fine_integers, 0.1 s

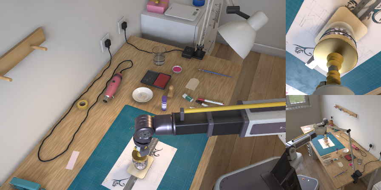R 709 -210 99, 13 -4 -99, -99 -10 -13, 0. Camera 854 337 1061, -20 -65 -73, -94 33 -3
70853,-21017,9945,-22783,20719,-1930,0

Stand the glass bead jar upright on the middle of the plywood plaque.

70852,-21018,9846,-22775,20711,-1950,4000
